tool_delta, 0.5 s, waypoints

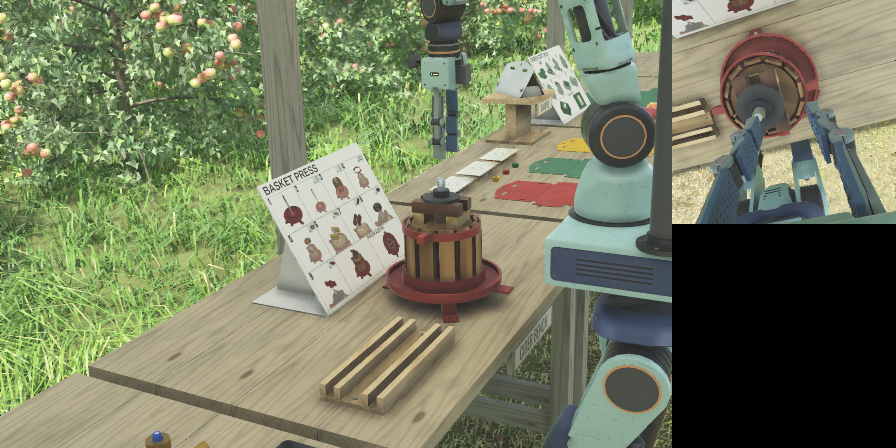R 202 390 1683, 0 100 1, 51 0 86, 52. Base. Camera 1509, -2 31 95, 100 6 0

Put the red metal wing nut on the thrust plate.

R500500500 B505434500
